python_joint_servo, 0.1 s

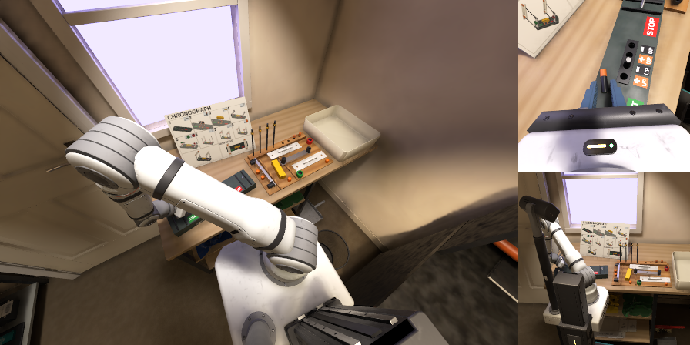R joints -53 48 113 -57 53 157, 441 254 69, 40 -58 -71, -82 -57 -1, 23. Torso joints 554. Base. Head -23 54. Camera -8 122 776, 54 -23 -81, -39 -92 0
arm.servo_j([-0.920, 0.835, 1.967, -0.989, 0.929, 2.744])
arm.gripper.move(0.023)
torso.move(0.554)
base.move(0.000, 0.000, 0.000)
head.move(-0.400, 0.939)

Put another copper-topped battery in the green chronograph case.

arm.servo_j([-0.922, 0.850, 1.967, -1.002, 0.922, 2.760])
